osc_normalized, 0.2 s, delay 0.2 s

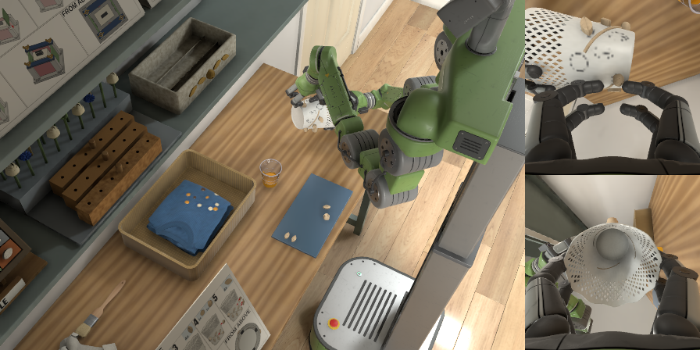R 437 -246 161, 57 81 14, -1 18 -98, 112, tips 18 -65 147, 18 64 147, -18 64 147, -18 -62 147. L 509 -182 232, 28 -20 -94, 57 82 0, 23, tips 18 19 131, 18 -19 131, -18 -19 131, -18 19 131. Base. Camera -22 1138 1606, 28 -55 -78, -87 -49 3

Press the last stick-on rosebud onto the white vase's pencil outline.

[0.000, 0.000, 0.000, 0.000, 0.000, 0.000, -0.54, 0.000, 0.000, 0.000, 0.000, 0.000, 0.000, 0.000, 0.006, 0.000, 0.000, 0.000, 0.000, 0.006, 0.008, -0.005, 0.000, 0.000, 0.000, 0.65, 0.000, 0.000, 0.000, 0.000, 0.000, 0.000, 0.000, 0.000, 0.000, 0.000, 0.000, 0.000, 0.000, 0.000, 0.000]
